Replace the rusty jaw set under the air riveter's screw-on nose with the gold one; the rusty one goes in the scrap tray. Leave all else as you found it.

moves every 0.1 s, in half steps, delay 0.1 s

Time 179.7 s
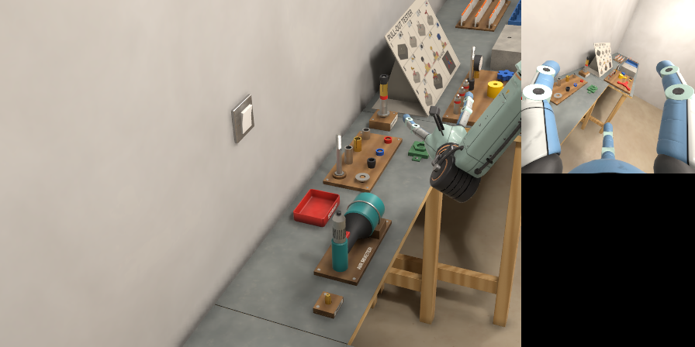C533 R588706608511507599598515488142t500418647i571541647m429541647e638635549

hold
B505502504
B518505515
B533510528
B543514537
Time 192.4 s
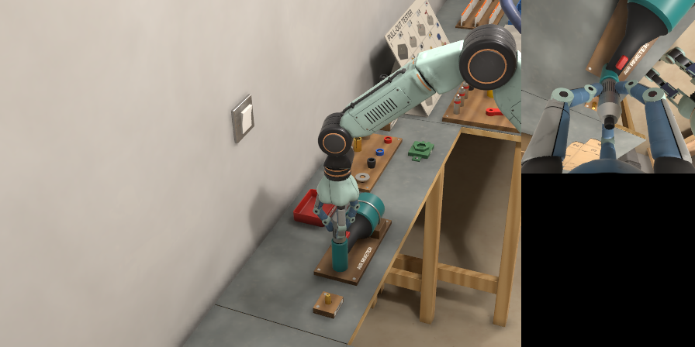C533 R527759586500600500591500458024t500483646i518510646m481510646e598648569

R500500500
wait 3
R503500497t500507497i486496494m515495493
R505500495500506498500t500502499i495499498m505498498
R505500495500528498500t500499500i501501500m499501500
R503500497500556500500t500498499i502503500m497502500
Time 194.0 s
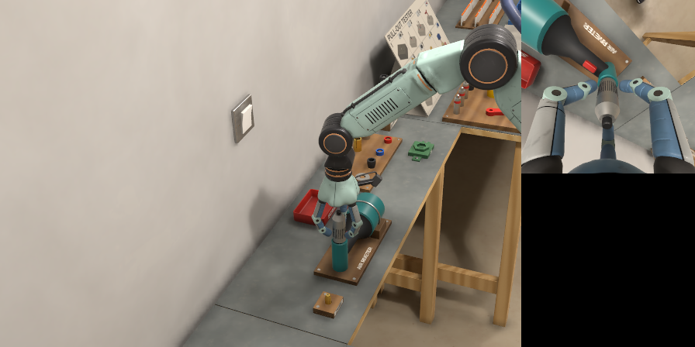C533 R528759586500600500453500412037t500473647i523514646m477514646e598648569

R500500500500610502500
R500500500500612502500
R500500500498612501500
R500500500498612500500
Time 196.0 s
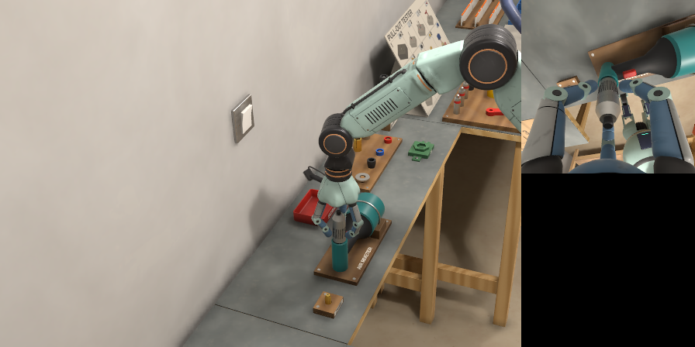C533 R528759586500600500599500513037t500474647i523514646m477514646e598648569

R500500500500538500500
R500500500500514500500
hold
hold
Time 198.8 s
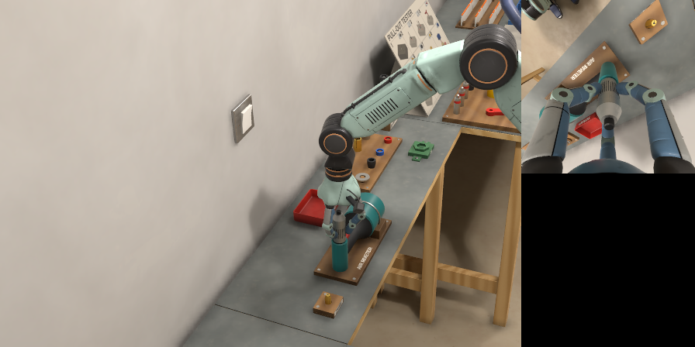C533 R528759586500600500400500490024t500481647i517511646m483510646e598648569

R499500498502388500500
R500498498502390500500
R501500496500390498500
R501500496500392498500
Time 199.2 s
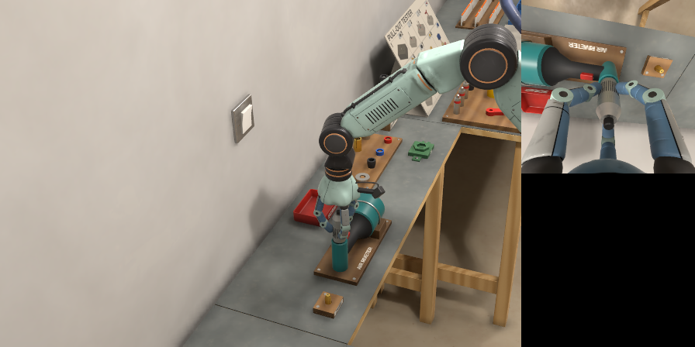C533 R527759586500600500441500419024t500481647i517511646m483510646e598648569

R501498496500390500500
R501500496500390500500
R502500499500388498500
R502500499502388499500
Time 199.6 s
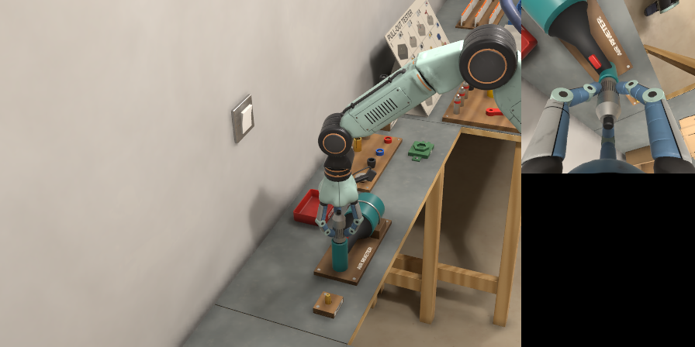C533 R527759586500600500520500402024t500481647i518511646m483510646e598648569

R502500499500392500500
R502498499500394500500
R502500499500406500500
R502500499500428498500i483484489m518492490
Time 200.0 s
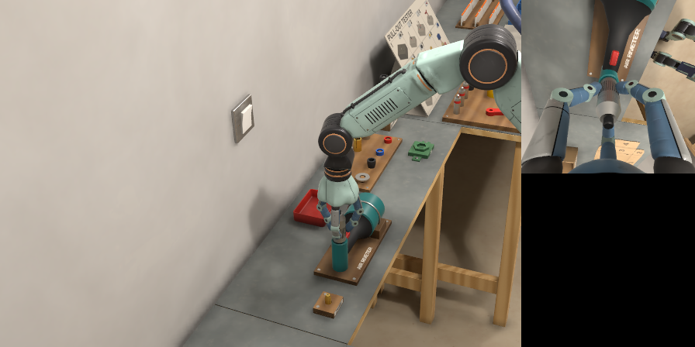C533 R527759586500600500578500438024t500481647i518510647m484510646e598648569

R502500500500460498500
hold
hold
hold
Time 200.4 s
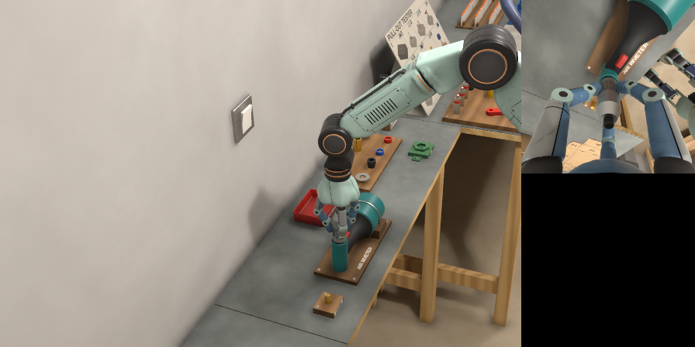C533 R527759585500600500591500460024t500480647i518510647m484510646e598648569

Rt500508496i491492495m509496495
R502500500500506500500t500499500i499500500m501500500
R502500500500528500500t500498500i502501500m498501500
R502500500500556500500t500496500i504502500m497502500
R500500500498582500500t500494500i505503500m494503500
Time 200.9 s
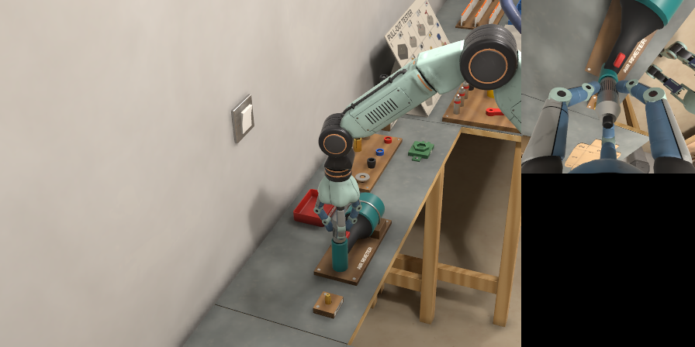C533 R527759586500600500585500447028t500478647i520511647m482511647e598648569

R500500500498602501500t500495499i503503500m494503500
R500500500500608502500t500497499m496501500
R500500500500608500500t500500499
R500500500500610500500t500501500
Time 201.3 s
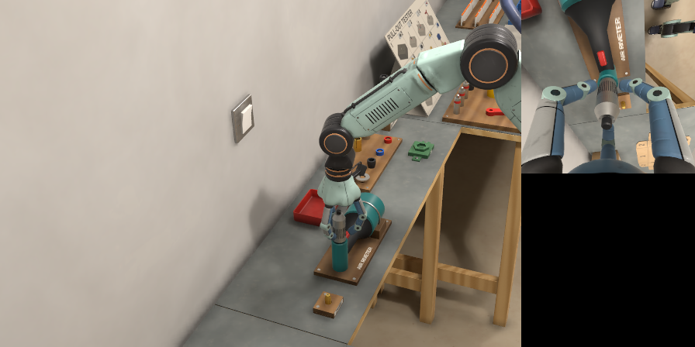C533 R528759586500600500525500403038t500472646i523514647m477514646e598647569

R500500500500610500500
R500500500498608501500
R500500500498610501500
R500500500500612500500
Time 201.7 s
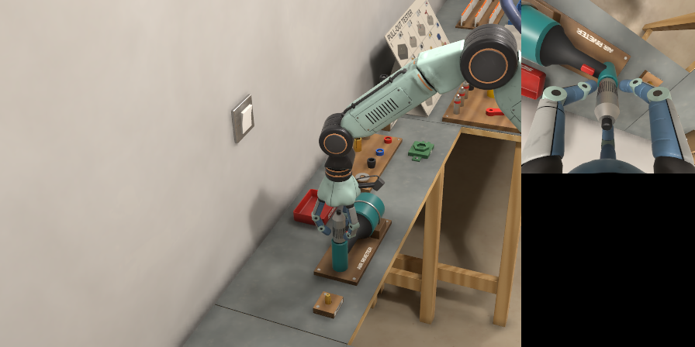C533 R528759586500600500437500422038t500473646i523514647m477513646e598647569

R498500500500612500500
R500500500500610502500
R500500500498610501500
R500500500498612500500
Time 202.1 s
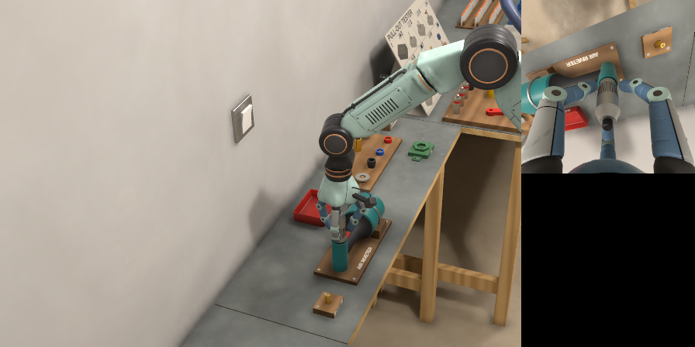C533 R528759586500600500400500494038t500473646i523514647m477513646e598647569

R500500500500612500500
R500500500500610502500
R500500500500610502500
R500500500498610500500
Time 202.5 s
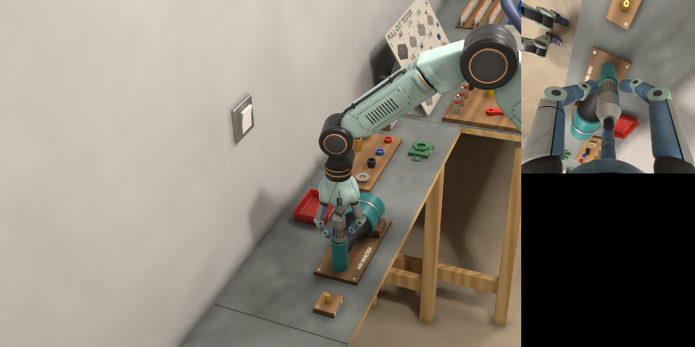C533 R528759586500600500422500563038t500473646i523514647m477513646e598647569

R500500500498610500500
R500500500500610502500
R500500500500610502500
R500500500500610500500
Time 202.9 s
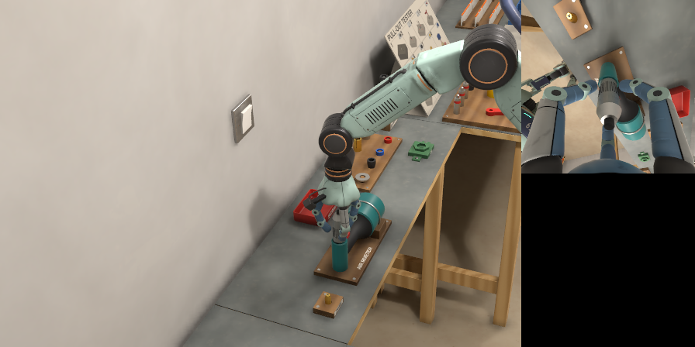C533 R527759586500600500504500600038t500473646i523514647m477513646e598647569

R500500500500610500500
R500500500500610502500
R500498500500610502500
R500500500500608500500
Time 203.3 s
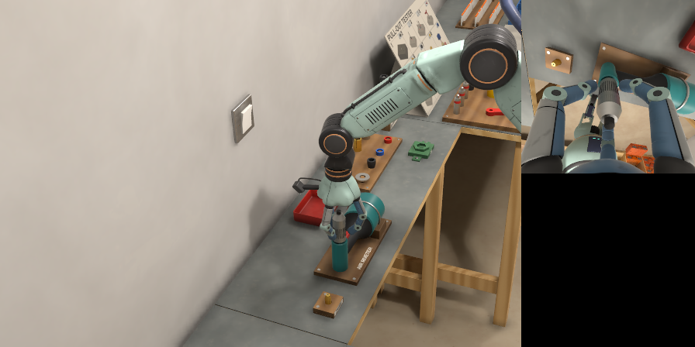C533 R528759586500600500576500565038t500473646i523514647m477513646e598647569

R500500500500606500500
R500500500500590502500
R500500500500572502500
R500500500500540500500
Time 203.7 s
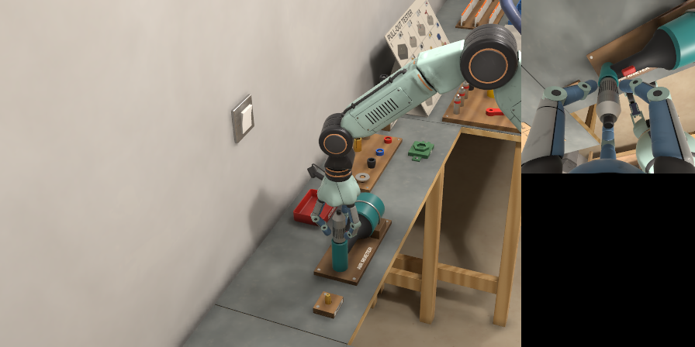C533 R527759586500600500600500508038t500473646i523514647m477513646e598647569

hold
hold
Rt500505500i495497500m504498500
hold
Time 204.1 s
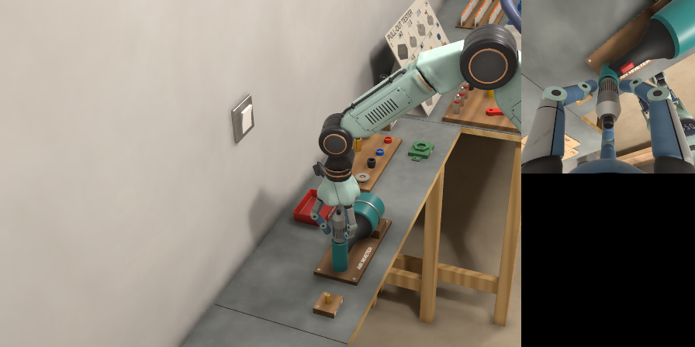C533 R527759586500600500600500496038t500474646i523514647m477513646e598647569

Rt500505500i495497500
Rt500505500i495497500m504498500
R500500500500498500500t500499500i499499499m504498500
R500500500500494500500t500499500m504498500
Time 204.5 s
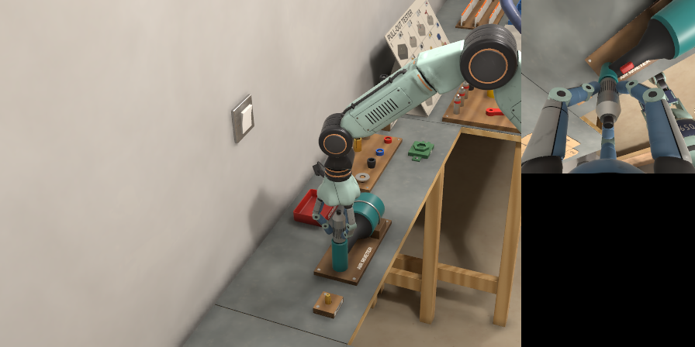C533 R527759586500600500600500497027t500479647i519511647m481511646e598647569

R500500500500472500500t500504499i495497498m503498499
R500500500500444500500t500511496i488492495m509495495
R500500500500418500500t500513495i484490493m513493493
R500500500500398498500
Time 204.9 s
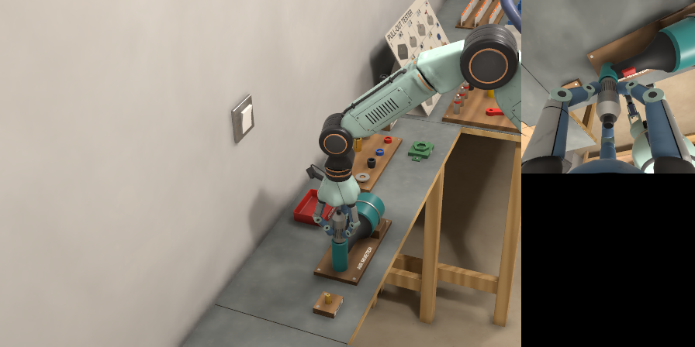C533 R527759586500600500593500535024t500480647i517512647m482509646e598647569

R500500500500392498500t500512495i485489492m514494493
R500500500500390500500t500513494i483488491m516493492
R500500500500390500500t500515493i482486489m518492490
R500500500500390498500i481486488m519491490
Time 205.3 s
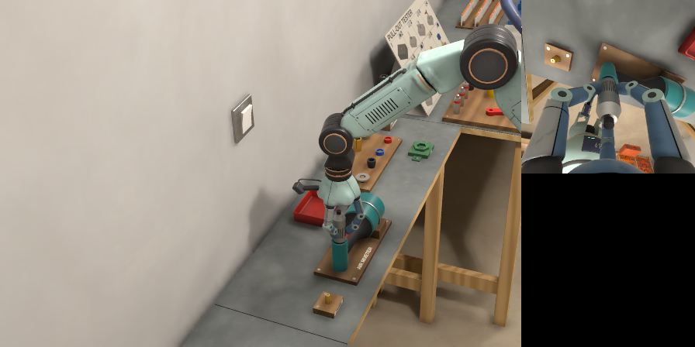C533 R528759586500600500538500592024t500480646i517512647m483509646e598647569

R500498500500390498500
R500498500500388500500m518492490
R500500498500388500500
R500498498502388500500
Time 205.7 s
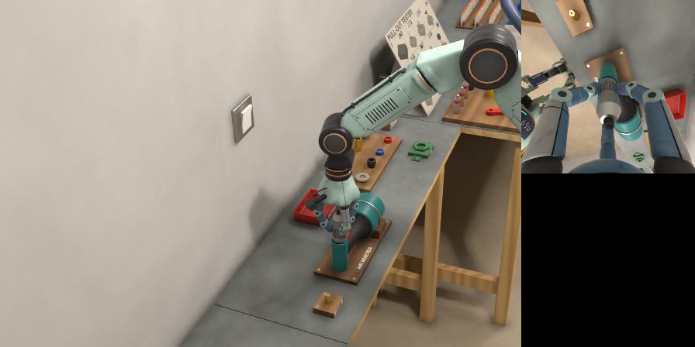C533 R528759586500600500467500595024t500480646i517512647m483509646e598648569

R500498498502390500500
R500500498500390498500
R500500500500390498500
R500498498500388498500
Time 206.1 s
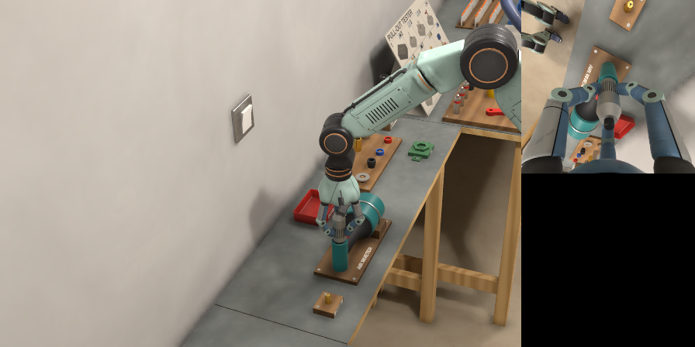C533 R528759586500600500405500530024t500481646i516512646m482509646e598647569

R500498498502390499500i482484488m519492490
R500500498502388500500
R500498498500390500500
R500498498500392498500
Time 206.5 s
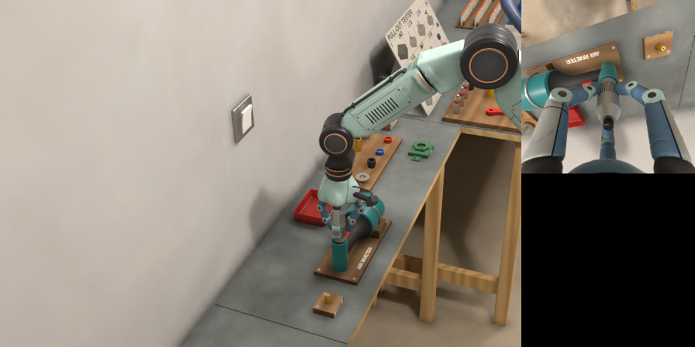C533 R527759586500600500414500449024t500480646i516511646m482509646e598647569

R500498498500392498500
R500498498500388500500
R500498498502390500500m520493490
R500498498502390500500
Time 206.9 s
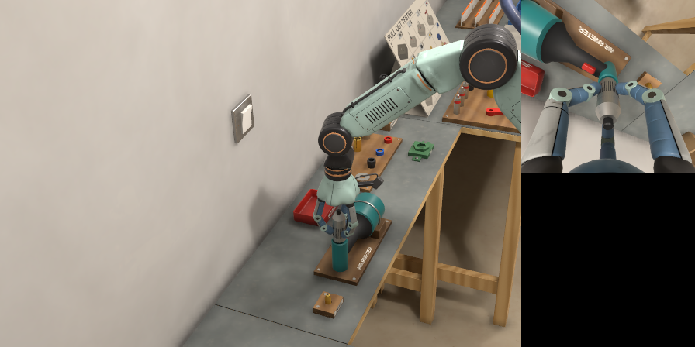C533 R527759586500600499469499405024t500480646i517511646m483509646e598648569

R500498498500390498500
R502498499500390498500
R502498499502392500500
R502498499502394500500
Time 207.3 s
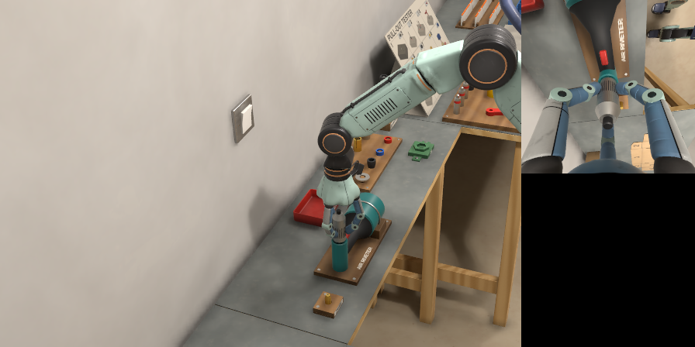C533 R527759586500600500549500413024t500480646i517511646m483509646e598648569

R502498500500408500500m518494491
R500500500500430500500
R500500500500460500500
Rt499513494i483488490m515495493
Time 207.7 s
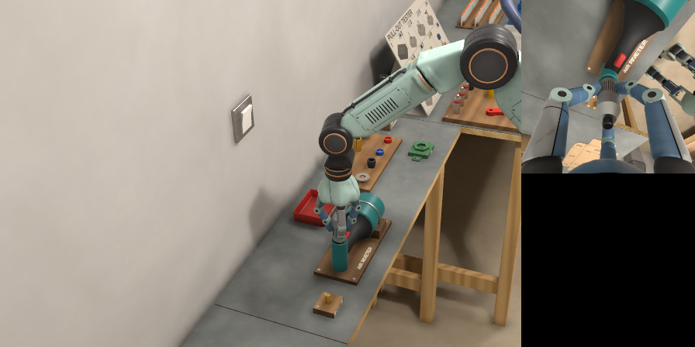C533 R527759586500600500590500457024t500480646i517510646m484510646e598647569

Rt499511495i486489492m512496495
R500498500500500500500
Rt500508496i489492494m509497496
Rt500503499i496497499m503499499
R500500500500506500500t500499500i501500500m499500500
R500500500500528500500t500497500i502501500m498502500
